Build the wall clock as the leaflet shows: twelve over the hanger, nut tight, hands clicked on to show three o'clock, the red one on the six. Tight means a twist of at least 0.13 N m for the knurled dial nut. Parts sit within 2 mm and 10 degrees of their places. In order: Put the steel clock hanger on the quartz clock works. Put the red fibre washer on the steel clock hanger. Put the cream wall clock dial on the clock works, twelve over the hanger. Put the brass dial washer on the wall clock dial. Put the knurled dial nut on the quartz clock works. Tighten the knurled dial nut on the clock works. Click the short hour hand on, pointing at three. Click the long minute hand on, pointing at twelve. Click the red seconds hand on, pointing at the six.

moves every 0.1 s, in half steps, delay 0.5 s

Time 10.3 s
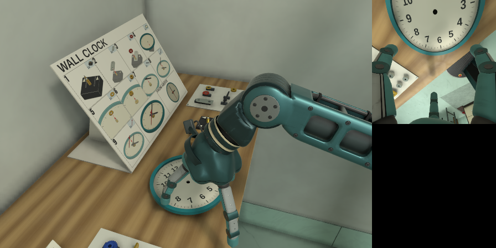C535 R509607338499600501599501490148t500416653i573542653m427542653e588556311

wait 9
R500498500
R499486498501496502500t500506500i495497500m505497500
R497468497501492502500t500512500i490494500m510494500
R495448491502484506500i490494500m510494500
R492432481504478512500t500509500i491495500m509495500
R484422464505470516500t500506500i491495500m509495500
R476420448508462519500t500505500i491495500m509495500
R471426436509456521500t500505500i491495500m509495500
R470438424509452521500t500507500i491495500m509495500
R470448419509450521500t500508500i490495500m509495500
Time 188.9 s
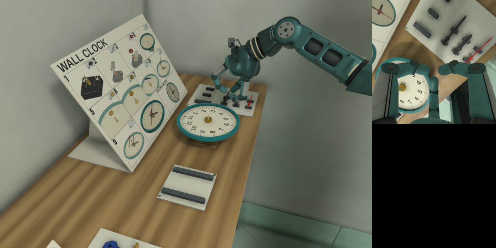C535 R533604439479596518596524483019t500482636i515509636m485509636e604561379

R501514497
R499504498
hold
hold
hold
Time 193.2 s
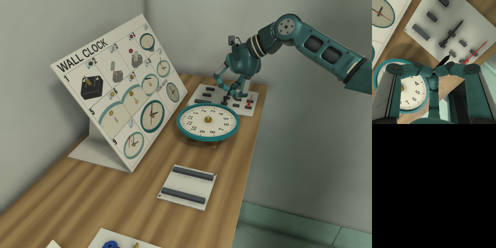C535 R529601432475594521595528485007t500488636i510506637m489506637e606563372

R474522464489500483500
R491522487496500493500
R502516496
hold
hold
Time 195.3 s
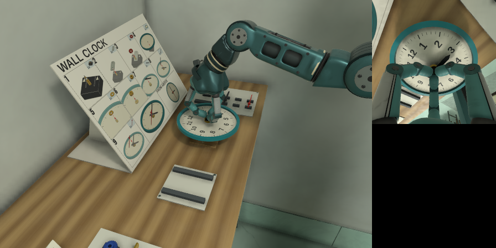C535 R514608411500600500598500480007t500488636i510506637m489506637e589557376

R500508500t500503498m508496494
hold
R500508500
hold
hold
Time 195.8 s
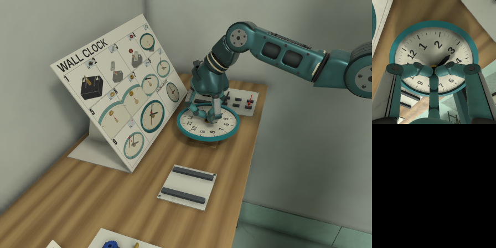C535 R514608411499600500598501480007t500488636i510506636m489506637e589557376

R500502500t500502499i497498498m504498497
R500500500t500501500i499500500m501500500
Rt500499500i501500500m499500500
R500498500t500498500i502501500m498501500
Rt500497500i503502500m497502500
Rt500496500i504502500m496502500
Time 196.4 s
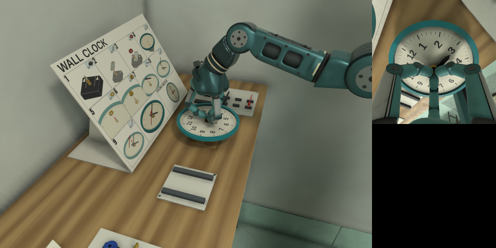C535 R514608411499600500598501480007t500488636i510506636m489506636e589557376

Rt500496500i504502500
hold
R501490502
R502476503501500502500
R511468524507502515500
R523470547515502526500
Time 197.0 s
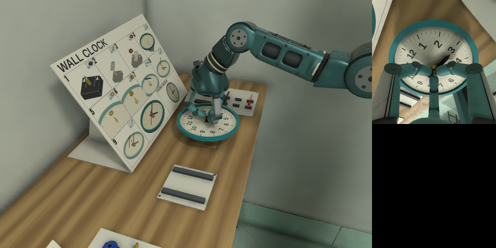C535 R514608411500600500598500480014t500485636i513508636m486508636e589557376

R536480570523504535500
R543488584528504539500
R545500595523506525500
R542508599513508509500
R535518601496506486500
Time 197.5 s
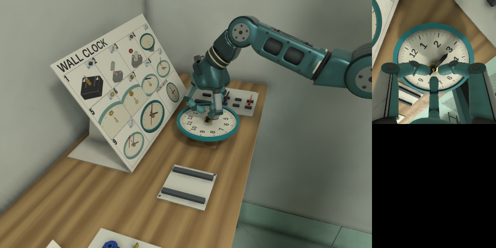C535 R515604415493600503598507480018t500483636i515509636m485509637e594559375

R531528596479504468500
R525536579471504462500
R521544558471504466500
R512540530480502480500
R507532510
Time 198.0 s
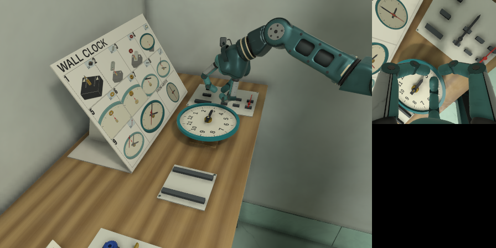C535 R525602438474594520593530478018t500483636i515509636m485509637e601561379

R503520498499500498500
R501506497
hold
hold
hold
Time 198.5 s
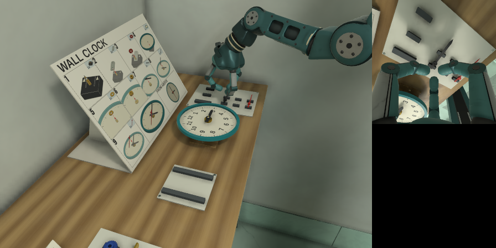C535 R531612453499600499596501473018t500483636i515509636m485509636e590548398

hold
hold
R499508498
R499518498
R500522500
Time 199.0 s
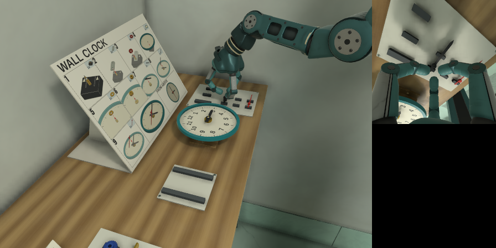C535 R531614453499600500596500473018t500483636i515509636m485509636e590548397

R500520500
R500516500
R500512500
hold
hold
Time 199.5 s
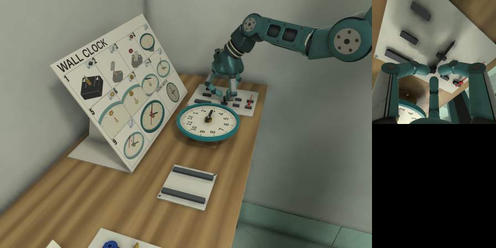C535 R531617453500600500596500473018t500483636i515509636m485509636e589548398

hold
Rt500505500i496498500m504497500
hold
Rt500505500i496498500
Rt500504500i496498500m505497500
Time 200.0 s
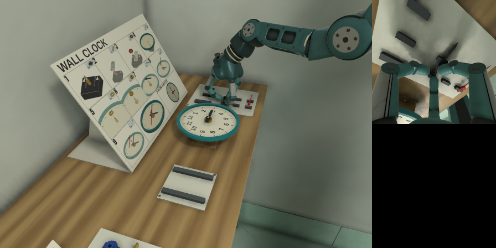C535 R531619453499600500596500473018t500483636i515509636m485509636e589547398

Rt500504500i496498500
Rt500504500i496498500m505497500
Rt500500499i498499498m502499498
Rt500502497i496498496m505497495
Rt500504496i493496494m507496493
hold
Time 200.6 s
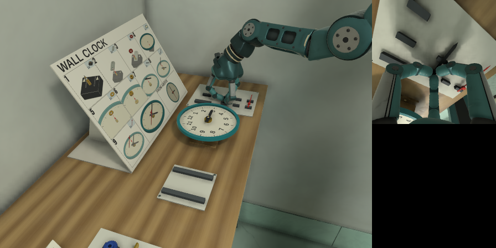C535 R531619453499600500596500473007t500489636i511506636m490506637e589547398

Rm507496495
hold
hold
R500490500
R499480498503498501500
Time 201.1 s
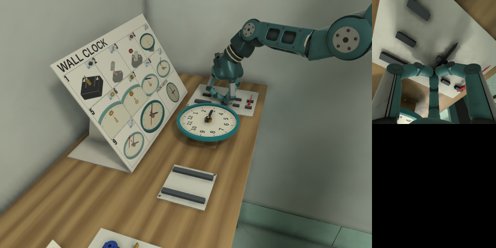C535 R531619453499600500596500473006t500489636i511506637m490506637e589547398

R500468496508488505500
R498460489511478510500
R496454479519470514500
R492456469524464518500
R488462460526456519500
R485468458527452516500
